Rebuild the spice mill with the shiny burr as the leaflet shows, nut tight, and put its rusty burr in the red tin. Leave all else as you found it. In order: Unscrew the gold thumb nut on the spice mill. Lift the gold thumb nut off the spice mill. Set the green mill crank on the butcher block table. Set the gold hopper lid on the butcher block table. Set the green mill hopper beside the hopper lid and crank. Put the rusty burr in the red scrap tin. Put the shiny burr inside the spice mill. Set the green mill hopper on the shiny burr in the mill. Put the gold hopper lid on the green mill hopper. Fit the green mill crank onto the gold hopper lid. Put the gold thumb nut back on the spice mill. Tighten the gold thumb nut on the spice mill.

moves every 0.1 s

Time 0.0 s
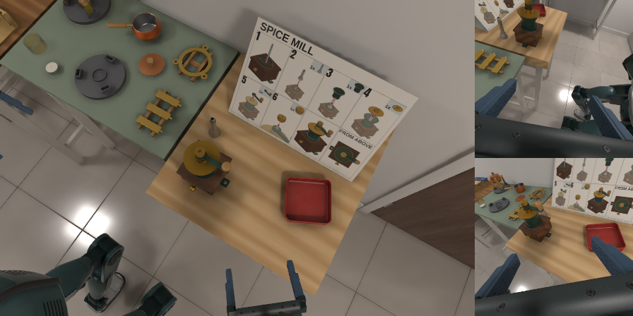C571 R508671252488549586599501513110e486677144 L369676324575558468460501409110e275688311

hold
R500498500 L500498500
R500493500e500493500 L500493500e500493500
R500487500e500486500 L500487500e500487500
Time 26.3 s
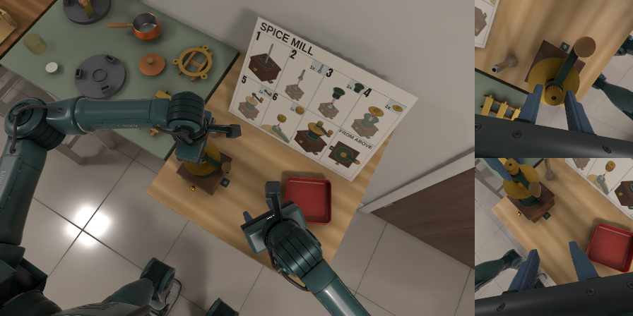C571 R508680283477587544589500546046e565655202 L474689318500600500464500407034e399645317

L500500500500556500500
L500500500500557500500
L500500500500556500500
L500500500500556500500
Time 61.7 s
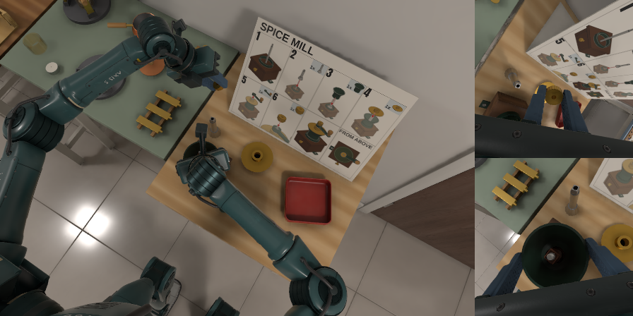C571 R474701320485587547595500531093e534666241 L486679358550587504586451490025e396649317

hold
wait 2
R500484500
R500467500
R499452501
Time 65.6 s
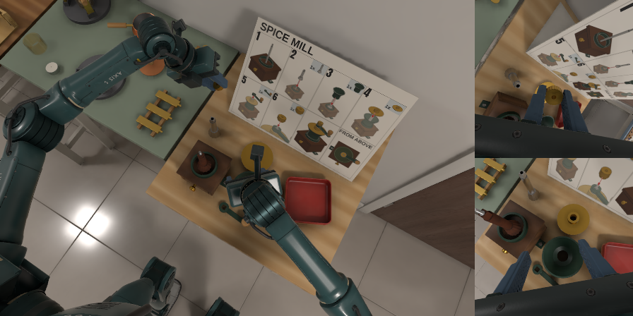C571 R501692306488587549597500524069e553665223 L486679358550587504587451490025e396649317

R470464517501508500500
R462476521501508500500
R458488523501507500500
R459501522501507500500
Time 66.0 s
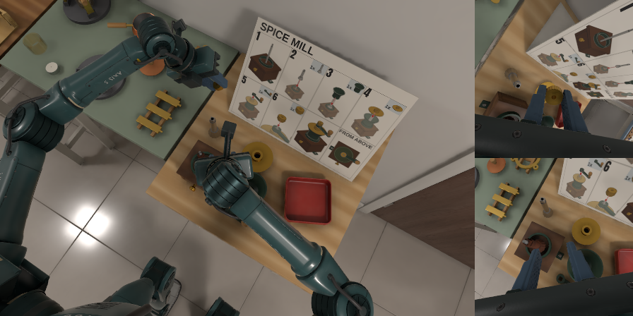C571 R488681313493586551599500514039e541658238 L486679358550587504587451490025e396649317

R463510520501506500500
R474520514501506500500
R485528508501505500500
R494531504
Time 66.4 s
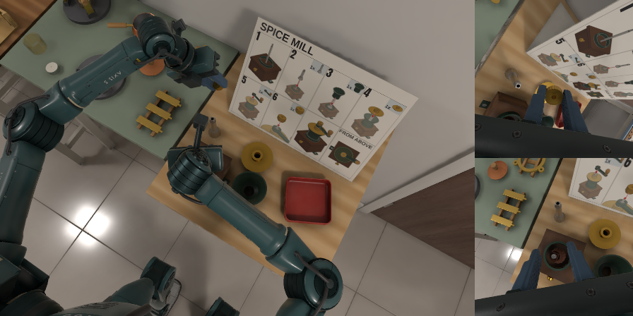C571 R474688321498586552600499504040e531661246 L486679358550587504586451490025e396649317

R498530501
R500527500500500501500
R501523499
R501513500
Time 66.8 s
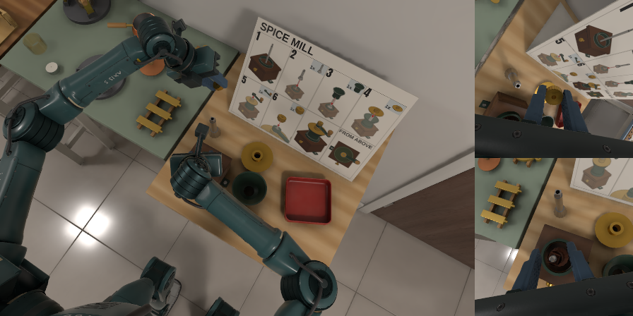C571 R474700321498585552600500503040e530667244 L486679358550587504586451490025e396649317

R500504500
hold
R500500499500500500469
hold
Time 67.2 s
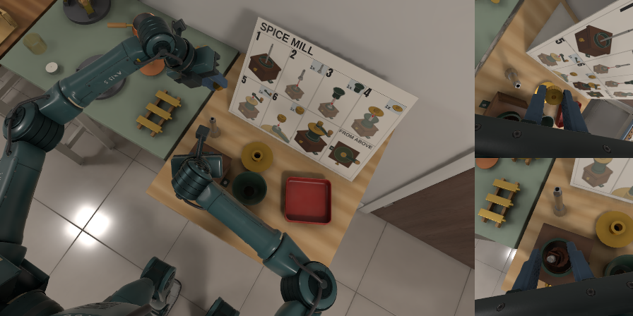C571 R474701321498585552600500503037e530667243 L486679358550587504586451490025e396649317

R500500500
hold
hold
hold
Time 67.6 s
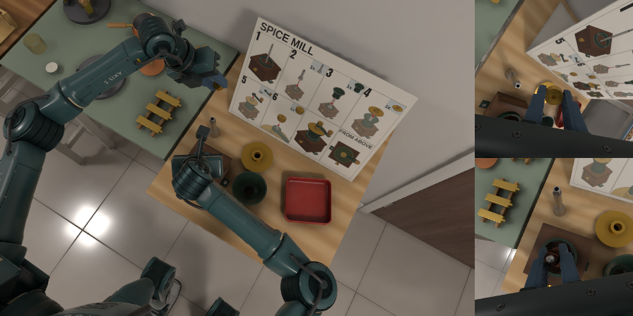C571 R474701321498585552600500503017e530667243 L486679358550587504586451490025e396649317

hold
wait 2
R499483500
R499465500
R499452500
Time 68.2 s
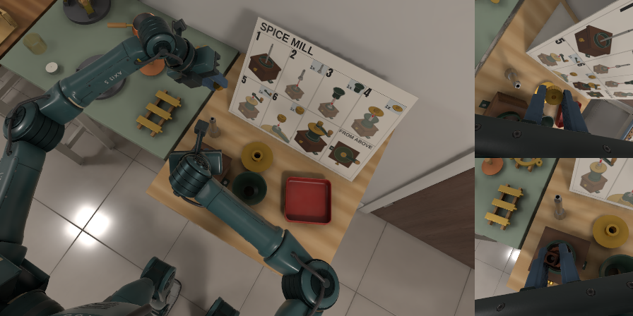C571 R474692321498585552600500503017e530664245 L486679358550587504587451490025e396649317

R499447500
R499449500
R501455500500500500500
R510466497
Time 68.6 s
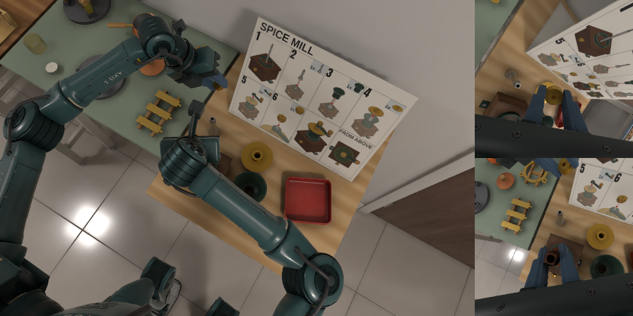C571 R474672321498585552600500503017e529653248 L486679358550587504586451490025e396649317

R522477493500501500500
R538488489500502500500
R549494485
R554498483500501500500
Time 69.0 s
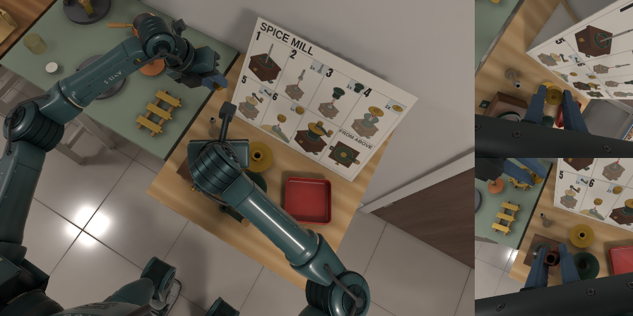C571 R491667316499585552600500502017e539651242 L486679358550587504586451490025e396649317

R555501483500501500500
R555506483499502500500
R554509483
R553513483500501500500
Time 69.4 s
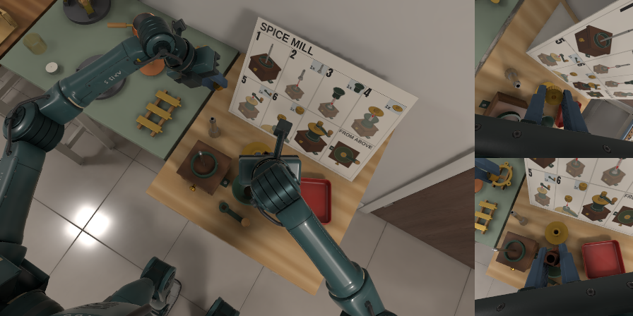C571 R515670309500586552600500500017e553654227 L486679358550587504586451490025e396649317

R552518484500502500500
R549525485
R545532486500502499500
R539539488500503499500
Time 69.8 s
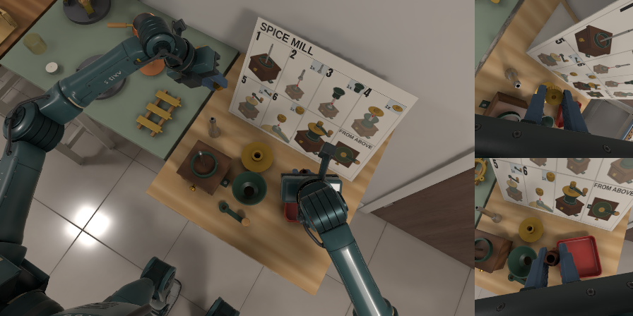C571 R535681302502585552600500497017e561659211 L486679358550587504586451490025e396649317

R532544490
R524550493500502500500
R517552495500502500500
R509547496
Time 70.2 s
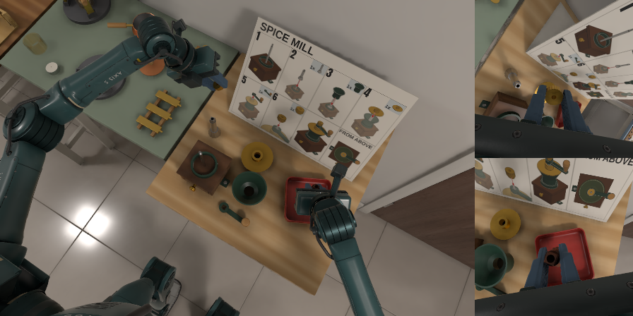C571 R544703300503586552600500494017e562667201 L486679358550587504586451490025e396649317

R505539498500501500500
R501531499
R500524500
R500515500
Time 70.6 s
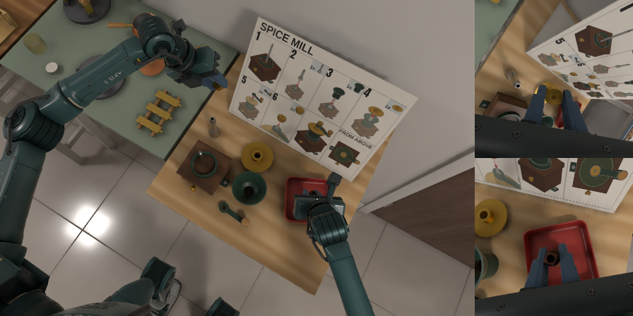C571 R545715299504586552600500493017e561672198 L486679358550587504587451490025e396649317

R500508500500500500523
hold
hold
hold
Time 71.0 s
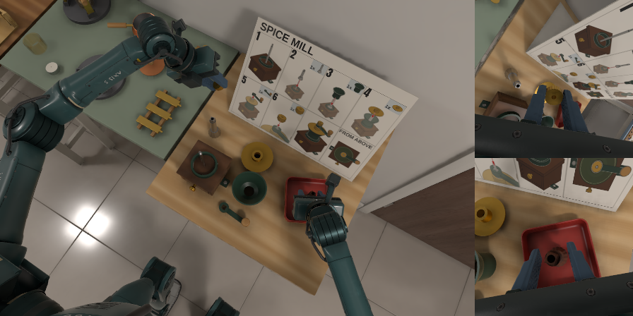C571 R545716299504586552600500493040e560673198 L486679358550587504586451490025e396649317

hold
hold
R500490500
R500479500
R500473500
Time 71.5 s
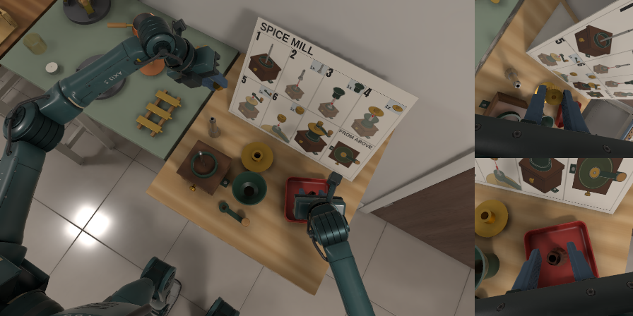C571 R545712299504586552600500493040e561672198 L486679358550587504586451490025e396649317

R498473501
R492476506500497500500
R483480513501494500500
R473484522501493500500
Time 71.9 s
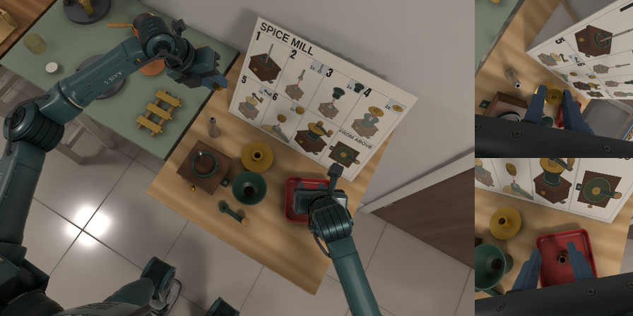C571 R542702302501585552600500497040e561668202 L486679358550587504587451490025e396649317

R464488529500494500500
R459492533500495500500
R458495534501496500500
R459496534501496500500
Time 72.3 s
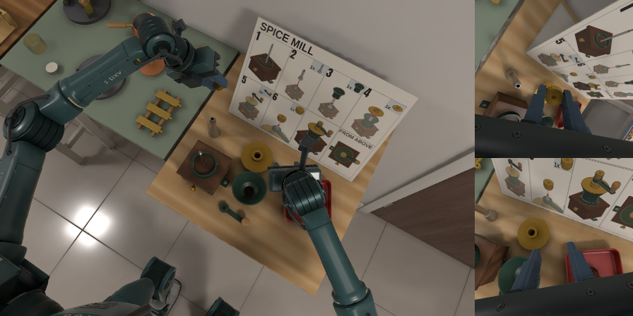C571 R525698315497585553600500505040e554668218 L486679358550587504587451490025e396649317

R459498533501497500500
R459498533501497500500
R458499533500497500500
R458499534501497500500
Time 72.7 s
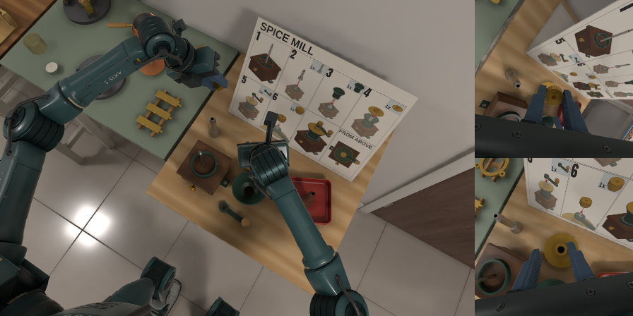C571 R508698329495585553599500510040e542667234 L486679358550587504587451490025e396649317

R458501534501497500500
R459502533501497500500
R459502533501496500500
R462503531501496500500
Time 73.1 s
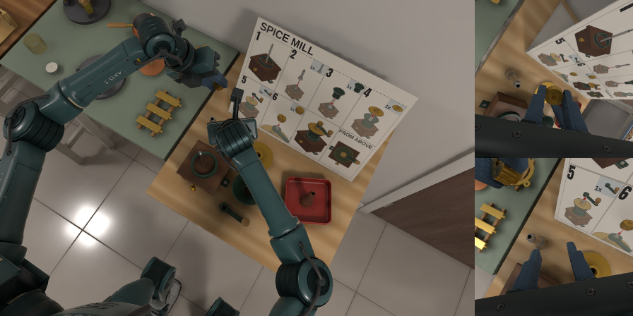C571 R490698344492584553599500515040e526664247 L486679358550587504587451490025e396649317

R467506527501495500500
R476508519501495500500
R485508512501496500500
R494506505
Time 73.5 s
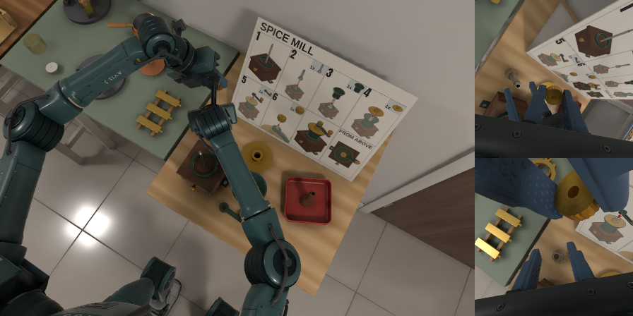C571 R479701352489584553598500521040e512661254 L486679358550587504587451490025e396649317

hold
R500501500500499500500
hold
hold
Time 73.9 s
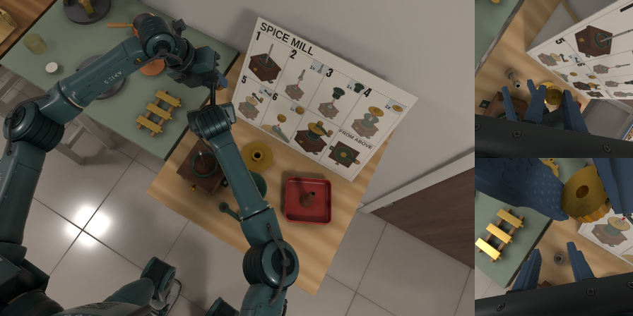C571 R478702353488583554597500523040e512662253 L486679358550587504586451490025e396649317

R501508500499500500500
R502516499
R502523499
R502524499
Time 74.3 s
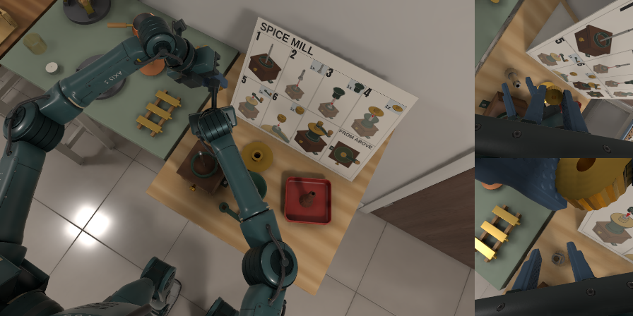C571 R479706352488584554597500523040e512664253 L486679358550587504586451490025e396649317

R500527499
R500527499
R500518499
hold
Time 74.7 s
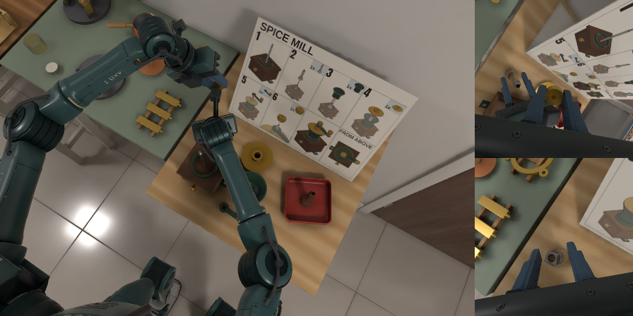C571 R479717352488584553597500523040e510668252 L486679358550587504586451490025e396649317

hold
R500500500500500500469
hold
hold
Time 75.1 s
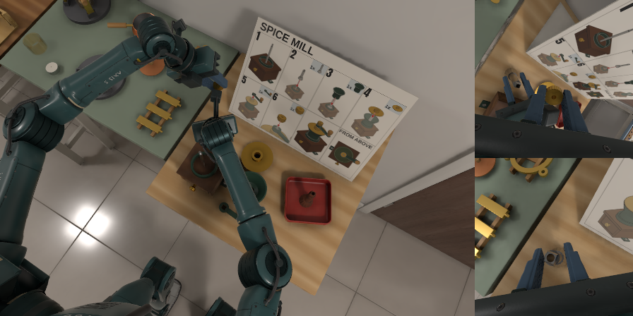C571 R479718352488584553597500523031e510668252 L486679358550587504586451490025e396649317

hold
hold
hold
hold
hold
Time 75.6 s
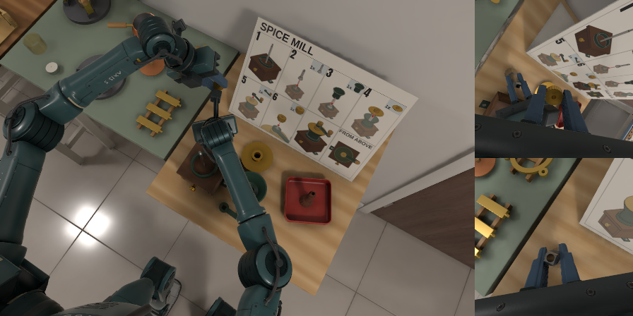C571 R479718352488584553597500523017e510668252 L486679358550587504586451490025e396649317

R500492500
R500482500
R500473500
R500467500
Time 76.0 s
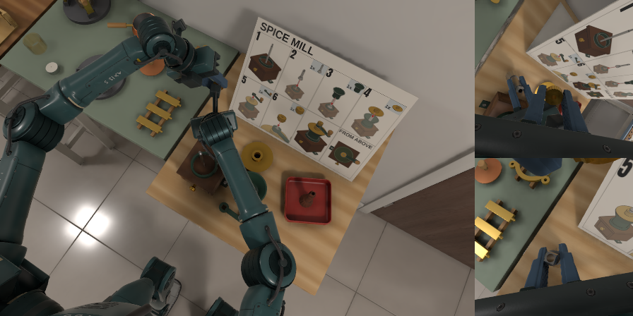C571 R479709352488584553597500523017e512666252 L486679358550587504586451490025e396649317

R500459500500501500500
R500452499500503500500
R500449496500504500500
R499443495501504500500 L499505500
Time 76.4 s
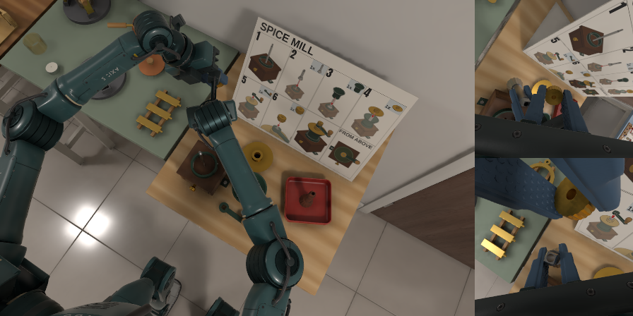C571 R480694350490586551598501518017e514658254 L486674358552585503585448491025e396647317

R497436491503503499500
R495431487505503498500e512476499
R493429479507504497500
R497457465498506497500
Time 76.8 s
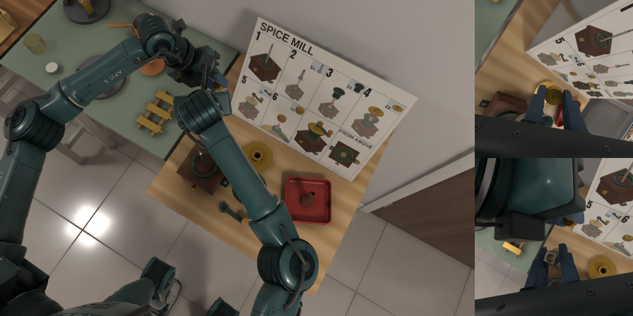C571 R478671345493583555599500513017e519649254 L486679358550587503586450491025e396649317

R496481462499506499500
R495495463499505500500
R496507472499504500500
R498512483
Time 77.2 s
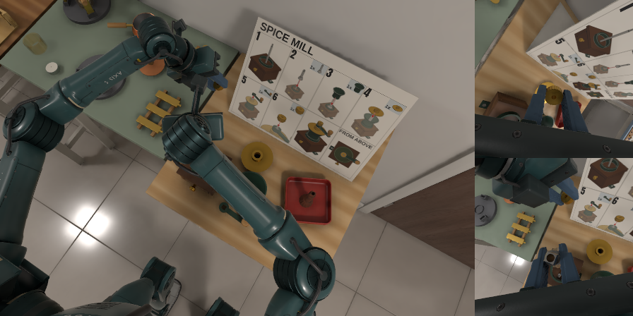C571 R476666330497583555600500505017e525649251 L486679358550587504586451490025e396649317

R500511492
R501506497499501500500
R500502499
hold
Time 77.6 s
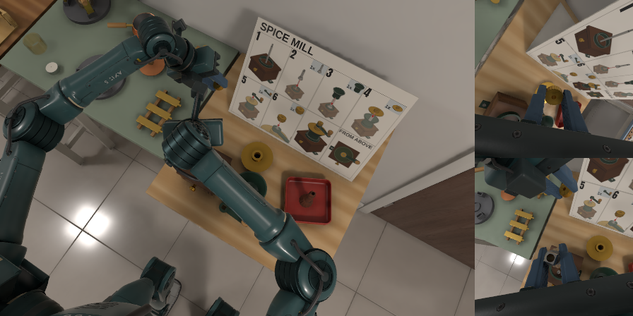C571 R476668329498584555600500504017e526651250 L486679358550587504586451490025e396649317

hold
hold
R498502491
R496504482
R496508481
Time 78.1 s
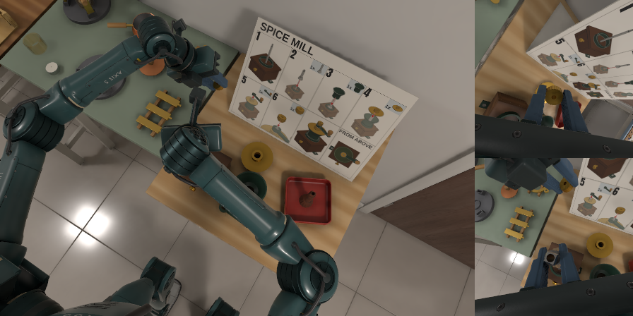C571 R475669326498584554600500504017e528652249 L486679358550587504586451490025e396649317

R498511485
R499510492
R499507497
R500507500
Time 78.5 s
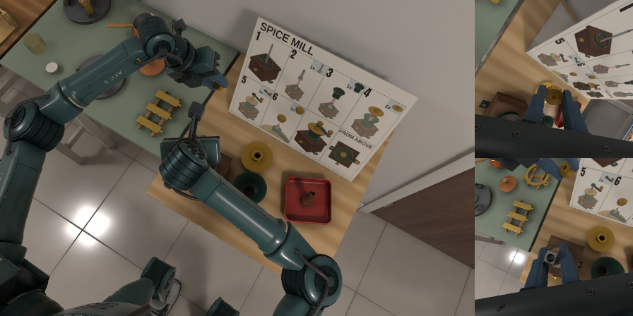C571 R474673321498584554600500504017e530655248 L486679358550587504586451490025e396649317

R500508500
R500509500
R500509500
R500506500
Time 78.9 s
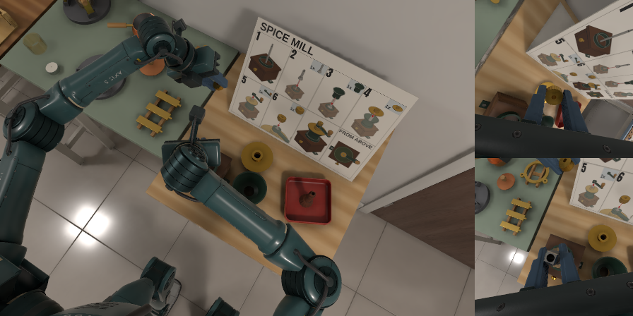C571 R474677321498584554600500504017e530657247 L486679358550587504586451490025e396649317

hold
hold
R500505500
R500512500
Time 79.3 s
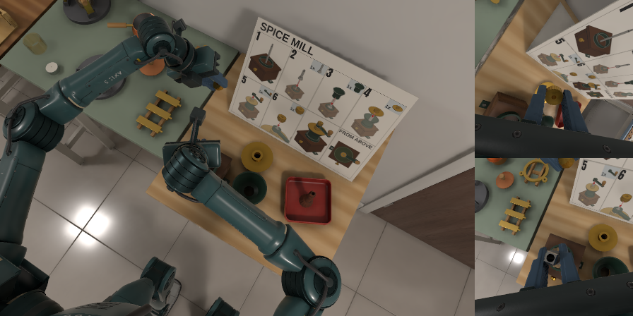C571 R474679321498584554600500504017e530658247 L486679358550587504586451490025e396649317

R500521500
R500526500
R500532500
R500534500
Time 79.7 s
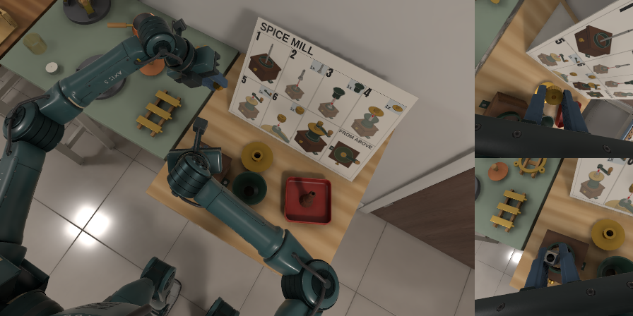C571 R474689321498584554600500504017e530663245 L486679358550587504586451490025e396649317

R501530500
R500523500
R500516500
R500510500
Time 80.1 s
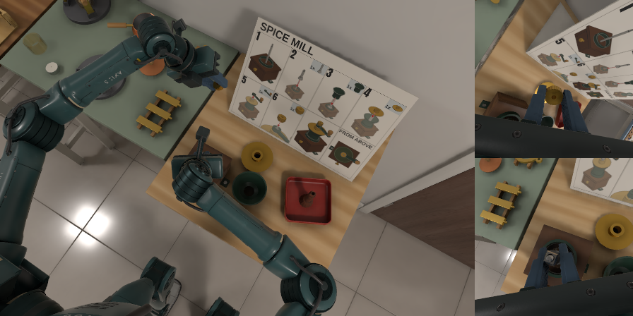C571 R474701321498584554600500504017e531669243 L486679358550587504586451490025e396649317

hold
hold
hold
R500501500500500500523
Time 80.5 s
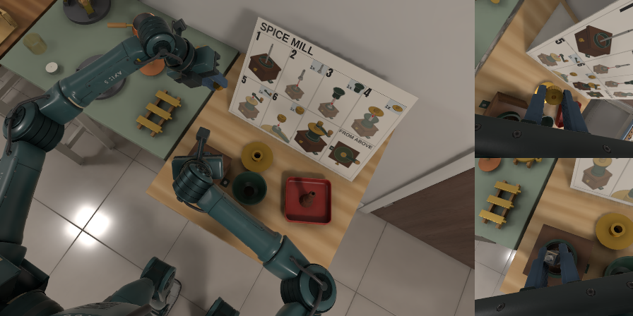C571 R474701321498584554600500504017e531669242 L486679358550587504586451490025e396649317

hold
hold
hold
hold
hold
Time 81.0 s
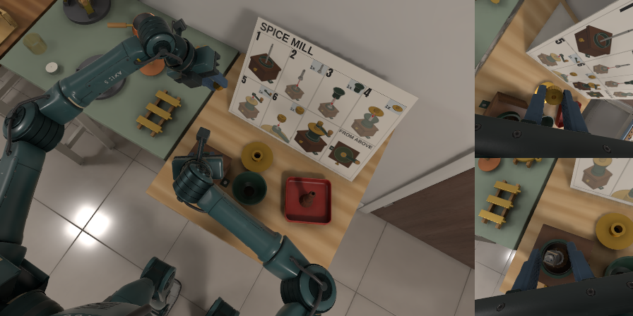C571 R474701321498584554600500504040e531669242 L486679358550587504586451490025e396649317

R500495500
R500488500
R500479500
R500472500
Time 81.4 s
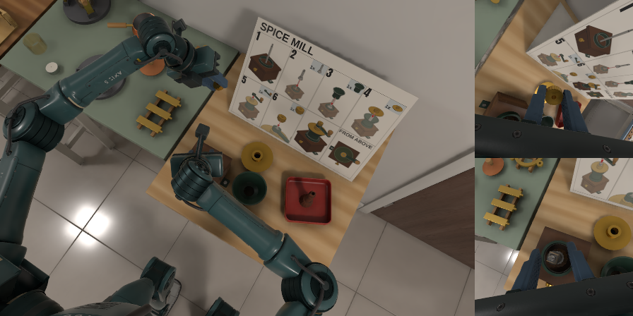C571 R474695321498584554600500504040e531667243 L486679358550587504586451490025e396649317

R503467498500498500540
R509464495499495500540
R521469489498494500540e517489492
R534479482498493500540
